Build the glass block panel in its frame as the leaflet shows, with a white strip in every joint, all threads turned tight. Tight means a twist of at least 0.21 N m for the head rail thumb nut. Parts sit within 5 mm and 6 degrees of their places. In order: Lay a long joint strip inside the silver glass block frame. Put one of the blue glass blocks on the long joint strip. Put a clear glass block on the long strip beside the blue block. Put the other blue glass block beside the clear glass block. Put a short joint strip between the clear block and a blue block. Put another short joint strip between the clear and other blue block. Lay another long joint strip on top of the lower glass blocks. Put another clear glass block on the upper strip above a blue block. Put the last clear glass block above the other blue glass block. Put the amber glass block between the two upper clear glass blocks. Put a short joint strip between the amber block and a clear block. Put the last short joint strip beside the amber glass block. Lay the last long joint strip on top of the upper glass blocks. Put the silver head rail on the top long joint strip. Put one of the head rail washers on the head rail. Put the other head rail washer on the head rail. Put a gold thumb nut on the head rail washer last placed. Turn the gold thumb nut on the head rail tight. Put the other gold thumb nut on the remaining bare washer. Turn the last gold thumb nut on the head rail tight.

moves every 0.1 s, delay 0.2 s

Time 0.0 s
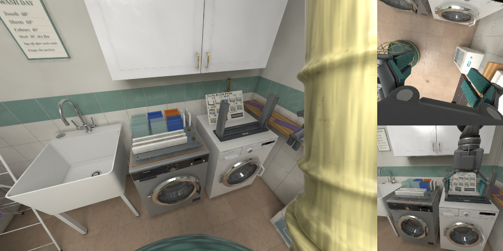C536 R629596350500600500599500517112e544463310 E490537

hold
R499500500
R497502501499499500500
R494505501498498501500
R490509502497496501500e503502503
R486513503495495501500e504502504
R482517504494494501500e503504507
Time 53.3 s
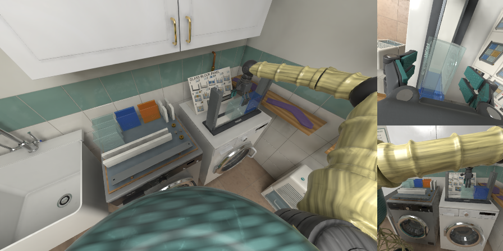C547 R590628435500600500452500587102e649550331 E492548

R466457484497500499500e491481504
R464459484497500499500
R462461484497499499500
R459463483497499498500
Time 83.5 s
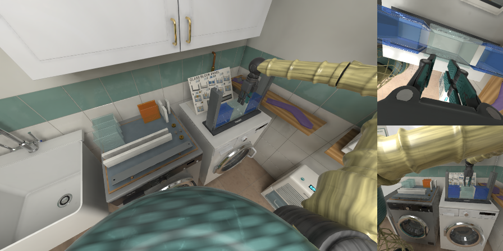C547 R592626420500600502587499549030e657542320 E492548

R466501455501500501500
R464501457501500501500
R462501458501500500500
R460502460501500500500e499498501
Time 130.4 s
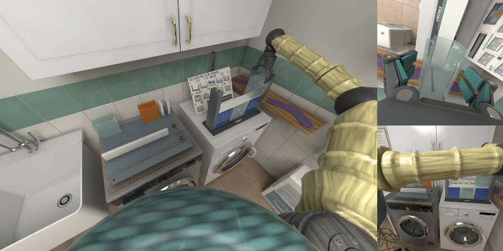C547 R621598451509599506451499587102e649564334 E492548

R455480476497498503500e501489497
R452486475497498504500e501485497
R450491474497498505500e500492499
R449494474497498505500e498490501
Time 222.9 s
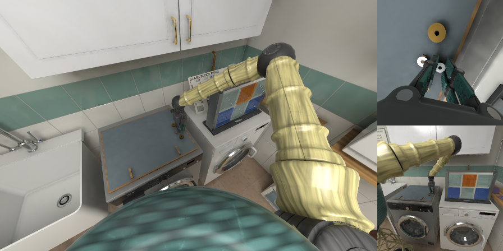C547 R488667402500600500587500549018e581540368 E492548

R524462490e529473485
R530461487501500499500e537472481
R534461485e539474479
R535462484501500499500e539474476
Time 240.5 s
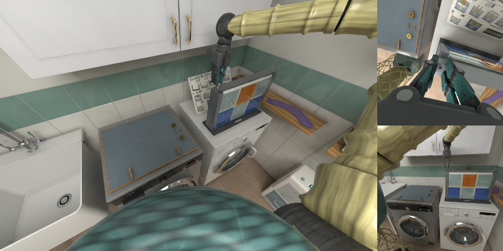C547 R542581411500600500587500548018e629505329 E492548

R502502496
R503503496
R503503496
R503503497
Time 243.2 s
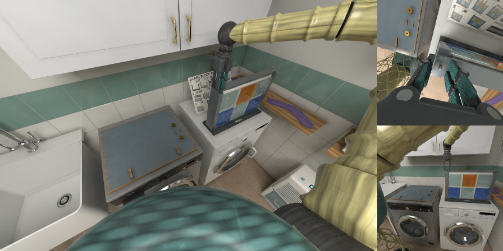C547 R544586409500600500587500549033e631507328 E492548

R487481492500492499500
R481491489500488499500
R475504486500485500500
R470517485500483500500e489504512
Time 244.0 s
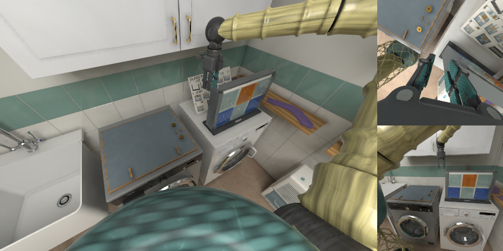C547 R527587400501600500564499577033e623507335 E492548

R475548488500483501500e485518521
R475548489500484501500e483519522
R475549489500483501500e481520522
R476549490500483500500e479522523
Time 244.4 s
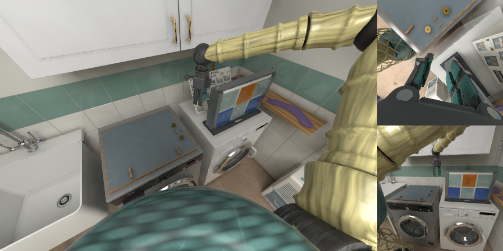C547 R516608395501600500542500591041e616514344 E492548

R477548490500484500500e478522522
R476549489500484501500e477522521
R476549489501484501500e476522520
R476549490501483501500e474525520
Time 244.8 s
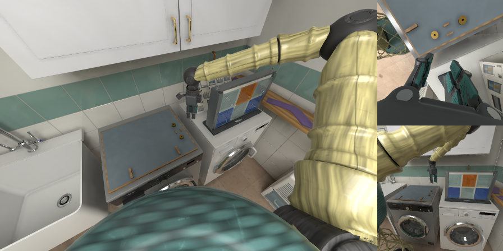C547 R505629391501600500518500598041e606523354 E492548

R476547490500484500500e475525519
R479542491500486500500e475525517
R483534493500489501500
R488524495500494501500
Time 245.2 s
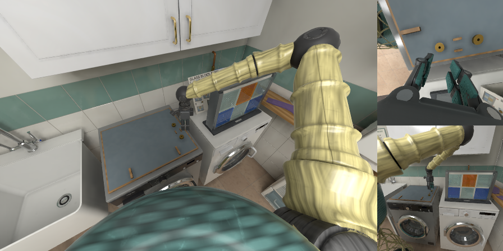C547 R495651386501600500493500600041e595534363 E492548

R493515496501497501500
R497506498501499500500
hold
hold
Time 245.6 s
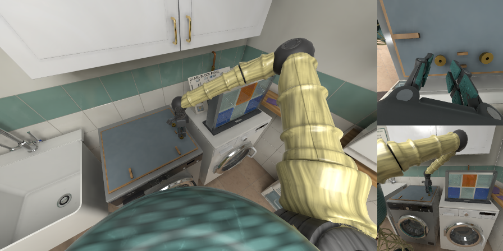C547 R490660385500600500484500599041e590538365 E492548

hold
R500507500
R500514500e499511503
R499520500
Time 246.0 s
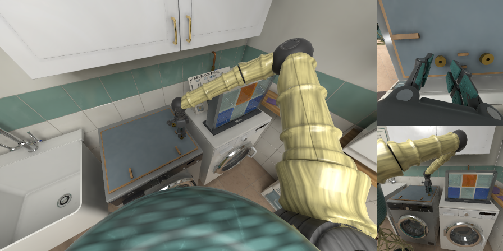C547 R490661385500600500484500599041e589538366 E492548

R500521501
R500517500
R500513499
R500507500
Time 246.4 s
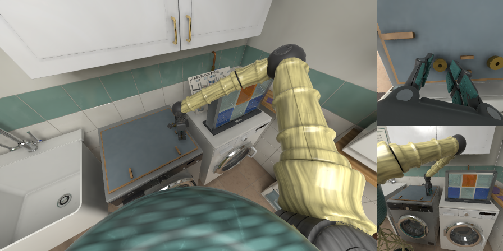C547 R490670385500600500484500599041e588543367 E492548

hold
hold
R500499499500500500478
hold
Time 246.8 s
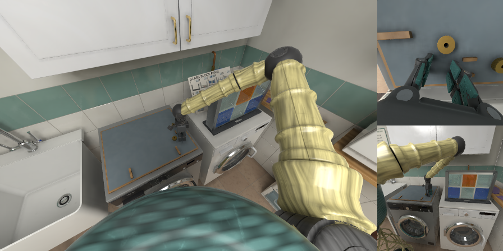C547 R490672385500600500484500599041e587544368 E492548

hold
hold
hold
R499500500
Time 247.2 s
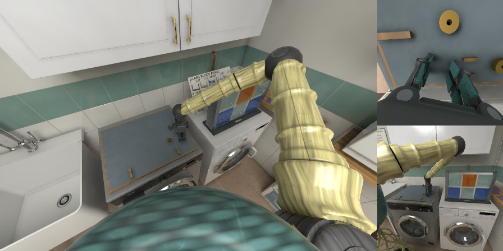C547 R490671385500600500484500599023e587544368 E492548

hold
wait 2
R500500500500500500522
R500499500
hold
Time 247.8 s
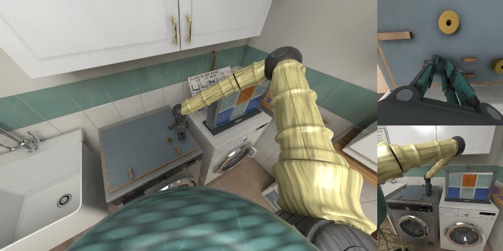C547 R490672385500600500484500599019e587544368 E492548

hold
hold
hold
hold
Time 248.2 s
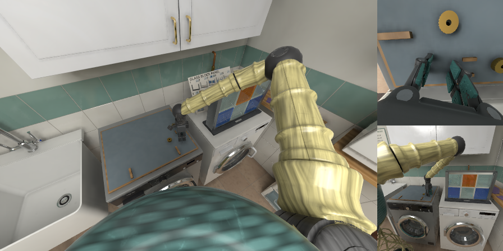C547 R490671385500600500484500599041e587544368 E492548

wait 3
R500496500e505500499
R499490499
R496484498
R490480497
R482481494e491490500
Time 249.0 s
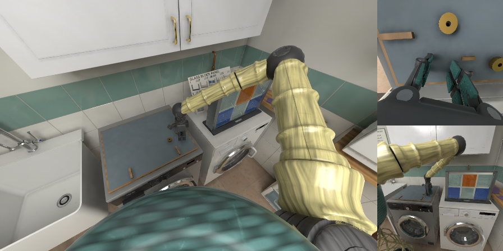C547 R489667384500600500484500599041e587542367 E492548

R474485492e482495503
R469490491e476495504
R467494490e472499505
R471497491
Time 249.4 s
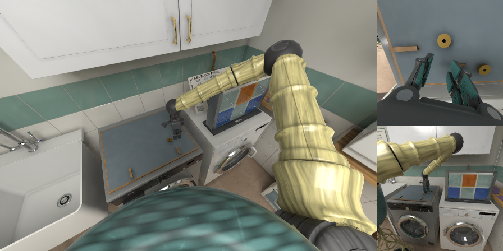C547 R479661382500600500484500599041e580539368 E492548

R479499493
R487500495
hold
R499500500
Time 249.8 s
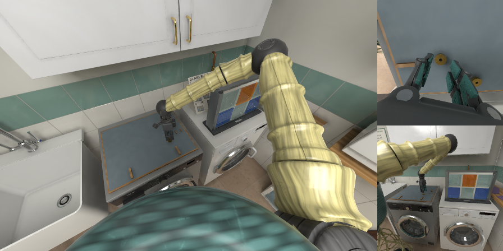C547 R470660379500600500484500599041e571539369 E492548

hold
hold
R500507500
R500514500
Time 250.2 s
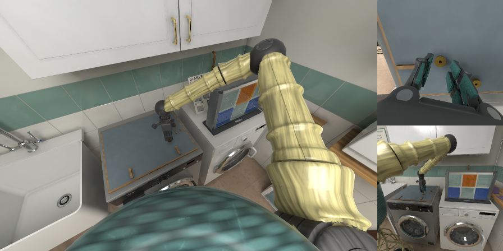C547 R469660379500600500484500599041e571539370 E492548

R500520500e498515504
R500521500
R501519500
R500513499
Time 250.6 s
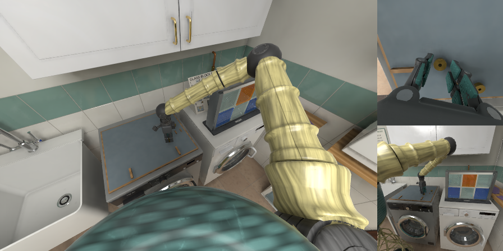C547 R469668379500600500484500599041e570544371 E492548

R500506499
hold
R500500500
R499500500500500500478
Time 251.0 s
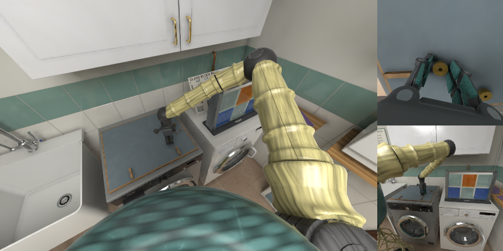C547 R470672379500600500484500599041e569546371 E492548

hold
hold
hold
hold
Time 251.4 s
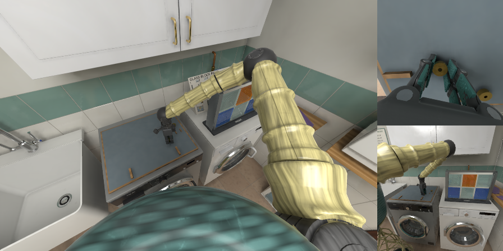C547 R469672379500600500484500599028e569546371 E492548

hold
R501490500500499500500
R502480501500498500500e509490497
R505470502500494500500e515485495
R510465503500490500500e519481493
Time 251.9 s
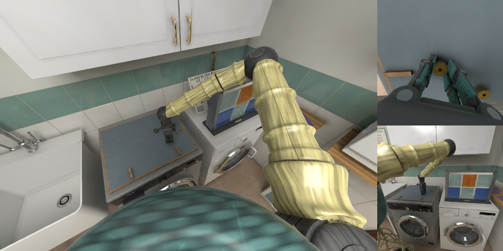C547 R470668379500600500483500599028e570544371 E492548

R514464505500486500500e523481492
R516467505500483500500e524485492
R518469507500482500500e526486491
R521468508500482500500e526487490
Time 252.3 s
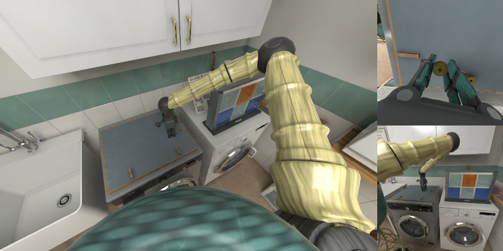C547 R475655380500600501467499594028e577538368 E492548

R522466508500482500500e529485488
R524464509500481499500e529488488
R524465509499482499500
R523467509499482500500
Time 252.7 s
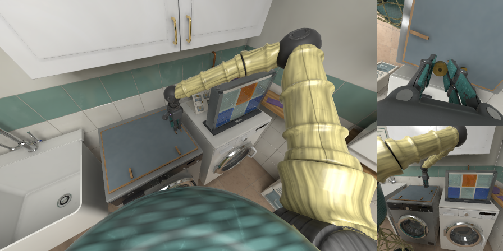C547 R485638384500600501439499579028e593530362 E492548

R523467509500482500500
R523468509500482499500e525493487
R523468509500482499500e526495487
R524468509500482500500e526495486
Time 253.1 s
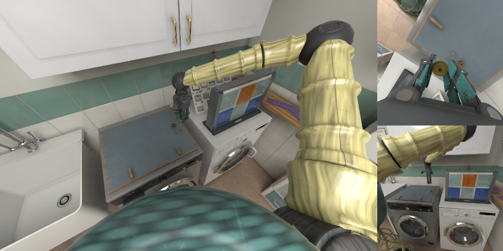C547 R496623388500600500420500559028e605526356 E492548

R524467509500482500500e525494485
R524467509500481500500e523495485
R523468509500481499500e521496486
R523469509500482499500e519496487
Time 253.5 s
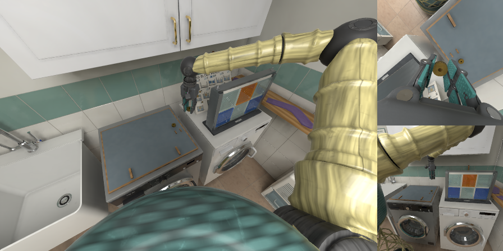C547 R507609392499600500406499535028e616523349 E492548

R523470509500482500500e519497487
R524469509500482500500e519498487
R525469509500482499500e518498487
R526469510501482499500e517498487
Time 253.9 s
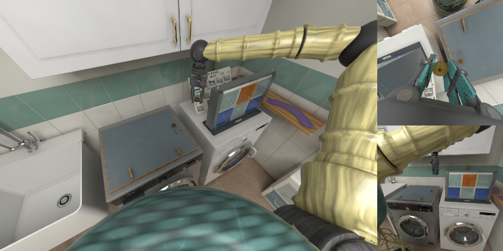C547 R517596396499600500400499507028e625522343 E492548

R526472510500482500500e517500487
R527474510500482500500e516501488
R526480510500482499500e514503490
R526485510500482499500
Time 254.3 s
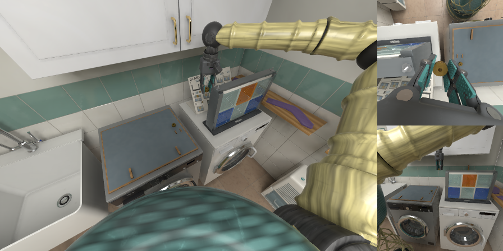C547 R529583400499600501402499480028e633522337 E492548

R527491510500484499500
R529495511500486500500
R524500509500490500500
R518502506500494500500
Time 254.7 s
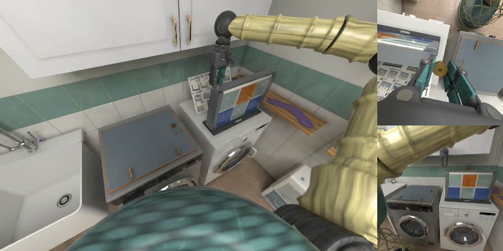C547 R542579405500600500410500456028e639525333 E492548

R508501503500497499500
hold
R499499500
Re501504501
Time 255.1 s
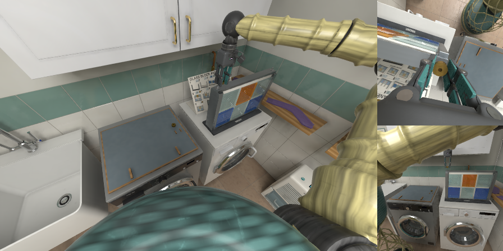C547 R546579406500600500413500451028e641526331 E492548

hold
hold
hold
R496500500
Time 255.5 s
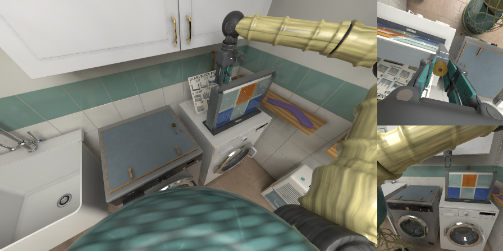C547 R547579406500600500413500451028e641527331 E492548

R495502502
R496503503
R496502503
R496502502
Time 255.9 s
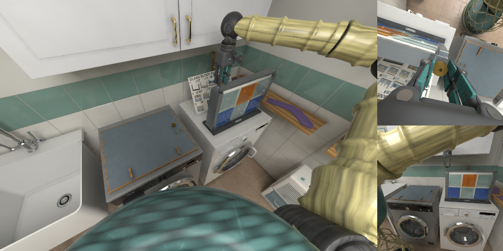C547 R545580407500600500413500451028e640527332 E492548

R495502502
R495502503
R497503501
R500504499
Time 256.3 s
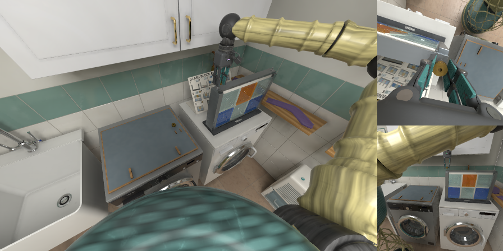C547 R544581409500600500413500451028e638527334 E492548

R501504498
R500504499
R499505500
R499506500
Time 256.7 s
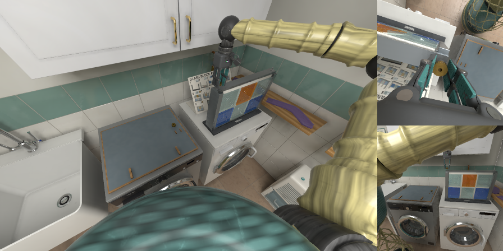C547 R544583409500600500413500451028e639527334 E492548

R500505500
R500504499
hold
hold
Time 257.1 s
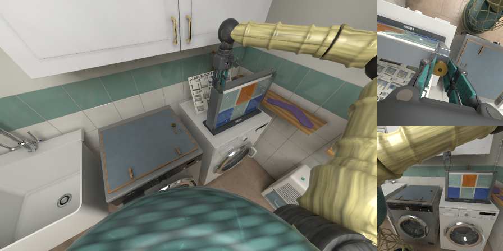C547 R544585409500600500413500451028e639528334 E492548

R500500499500503500500
R500500499500522500500e499498500
R500500499500541500500
R500500499500550500500e498492498
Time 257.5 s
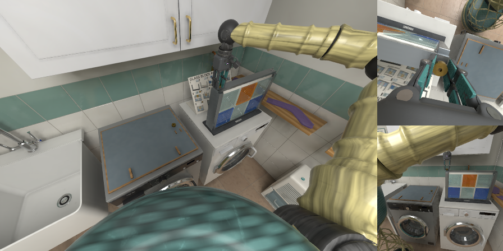C547 R544586409500600500407500464028e639528334 E492548

R500500499500553500500
R500500499500553500500e498491497
R500500499500552500500
R500500499500552500500e497490497
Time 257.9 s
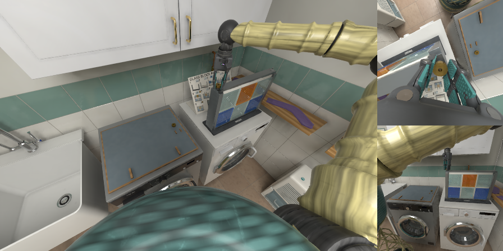C547 R544586409500600501408500538028e638524333 E492548

R500500499500552500500
R500500499500553500500e497489497
R500500499500553500500
R500500499500552501500e496488496
